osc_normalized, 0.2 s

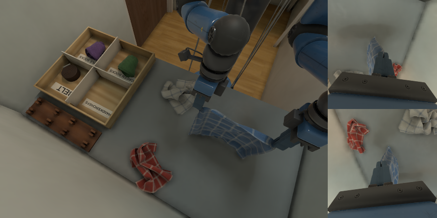R 444 22 264, 28 0 -96, -96 0 -28, 2. L 446 271 264, 28 0 -96, 96 -1 28, 2. Base. Camera 665 47 731, -31 -22 -93, -49 87 -4

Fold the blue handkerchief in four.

[0.010, 0.035, -0.029, 0.002, 0.027, 0.000, 0.91, 0.011, 0.033, -0.029, 0.000, 0.034, -0.003, 1.00, 0.000, 0.000, 0.000]
